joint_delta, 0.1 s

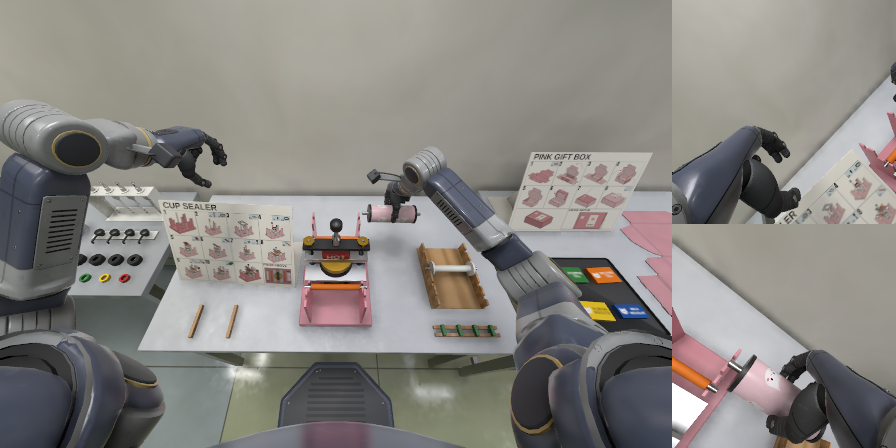R joints 35 59 -67 82 40 -85 35, 570 -174 976, -21 0 -98, 98 0 -21, 49, tips 15 14 124, 24 78 125, 6 78 126, -10 42 56, -22 41 51. L joints 64 68 -48 112 64 -85 13, 502 271 1191, 25 -7 -97, -93 26 -26, 44, tips 15 -17 124, 24 -76 125, 6 -76 125, -10 -40 66, -21 -40 59. Torso joints 654. Base. Head 0 52. Camera 110 0 1508, 61 0 -79, 0 -100 0

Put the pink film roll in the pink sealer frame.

R413529513475497478559485t502531493i499483497m499481494r500500500l501499500 L501498499501500501499500t500500500i500500500m500500500r500500500l500500500 T501 B500500500 E499499
